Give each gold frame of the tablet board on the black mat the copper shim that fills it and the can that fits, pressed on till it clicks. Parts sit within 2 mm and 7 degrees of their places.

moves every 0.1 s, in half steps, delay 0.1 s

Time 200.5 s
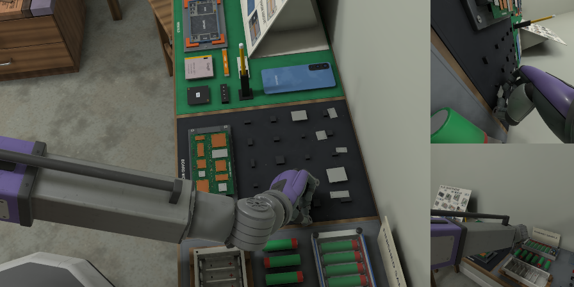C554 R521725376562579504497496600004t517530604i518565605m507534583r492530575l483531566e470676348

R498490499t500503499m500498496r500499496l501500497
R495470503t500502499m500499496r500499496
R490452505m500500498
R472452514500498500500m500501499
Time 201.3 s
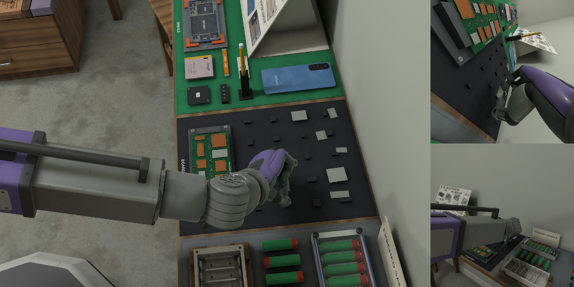C554 R507715384561579506495496600004t518530604i518565605m507534578r492529571l483531563e456666354

R410500547502496501500
R410500547502494501500
R413502544502494501500
R430506535502496501500
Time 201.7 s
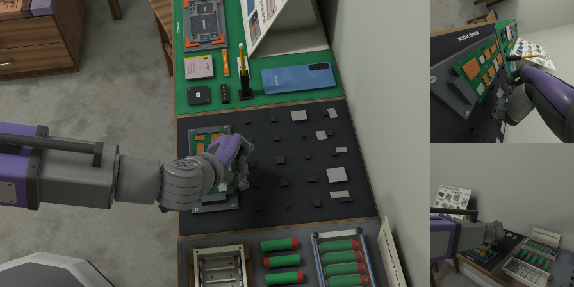C554 R490715393561579509492495600004t518530604i518565605m507534578r492529571l483531563e443666360

R452508525502496501500
R477510514
R492512504
R499510497
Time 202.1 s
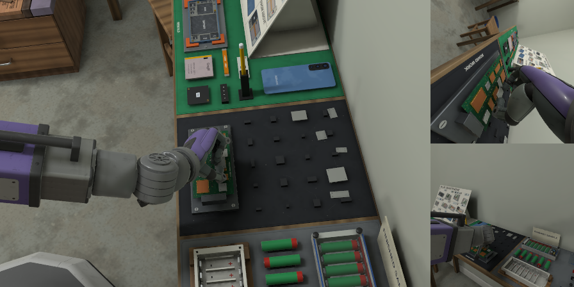C554 R481717398561579511490494599004t518530604i518565605m507534578r492529571l483531563e433667363

R501506498
R500502500
hold
hold
R499500497i500497499l500500501
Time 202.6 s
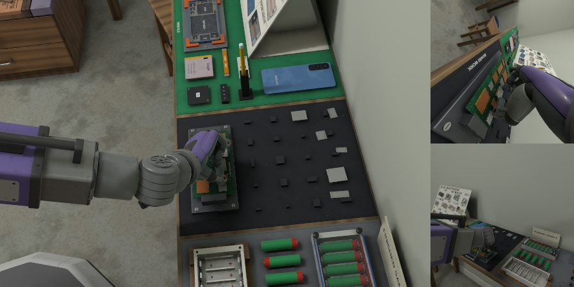C554 R481719398561579511490494599004t518530604i518565605m507534578r492529571l483531563e433669363

R501502498499500502500t500501500i500499500r500500499
R500494500491500508500t500499500i500501500r500500501l501500500
R500488500481500515500t500497501i500504501m500500502l500500501
R502488488475500519500t500497500m500501503r500501502l500500502
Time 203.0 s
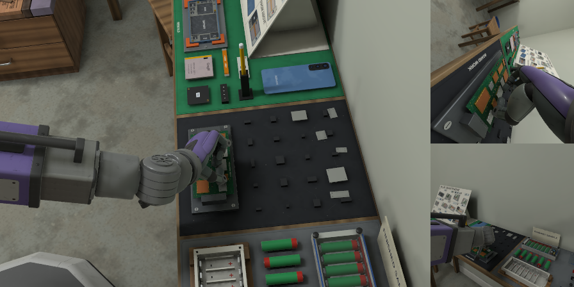C554 R481718398558581507490498599004t518530604i518565605m507534578r492529571l483531563e435665366

R503494476474500521500m500502506r499501503
R502502480483502514500i499501500m500502506r499501503l500501502
R501508490r499501503l500501502
R499514497m500501503r500501503l500501502
